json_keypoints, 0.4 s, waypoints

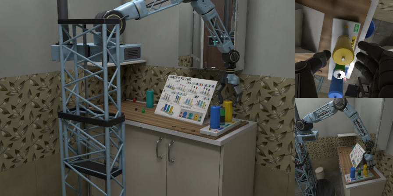R 690 -408 1025, 0 0 -100, 7 -100 0, 65, tips 0 -45 176, 30 42 178, 0 43 178, -30 42 178. Base. Camera -1356 -1179 1493, 81 54 -20, 56 -83 0
{"arm": {"points": [690.3, -408.7, 1145.0, 687.4, -365.9, 1025.2, 693.0, -450.4, 1024.8], "thumb": [0.0, -45.2, 175.9], "index": [30.3, 42.3, 178.2], "middle": [0.0, 42.8, 177.9], "ring": [-30.3, 42.2, 177.8]}, "base": [0.0, 0.0, 0.000]}

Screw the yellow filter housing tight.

{"arm": {"points": [690.0, -407.5, 1144.9, 687.6, -368.6, 1025.1, 692.3, -445.1, 1024.7], "thumb": [0.0, -40.2, 175.9], "index": [30.3, 37.3, 178.2], "middle": [0.0, 37.8, 177.9], "ring": [-30.3, 37.2, 177.8]}}
